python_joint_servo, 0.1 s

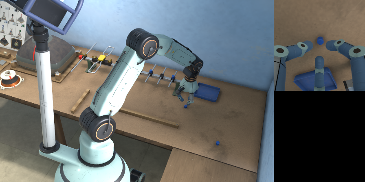R joints 33 25 96 10 48 -75, 426 -272 781, 1 1 -100, 80 60 1, 28, tips 0 -22 146, 19 11 146, -19 11 146. Torso joints 110. Base. Camera -751 -471 1915, 68 28 -68, 38 -92 0
arm.servo_j([0.568, 0.442, 1.680, 0.169, 0.840, -1.310])
arm.gripper.move(0.028)
arm.move_thumb(0.000, -0.022, 0.146)
arm.move_index(0.019, 0.011, 0.146)
arm.move_middle(-0.019, 0.011, 0.146)
torso.move(0.110)
base.move(0.000, 0.000, 0.000)

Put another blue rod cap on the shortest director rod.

arm.servo_j([0.556, 0.488, 1.676, 0.173, 0.796, -1.307])
arm.move_thumb(0.000, -0.023, 0.147)
arm.move_index(0.019, 0.012, 0.146)
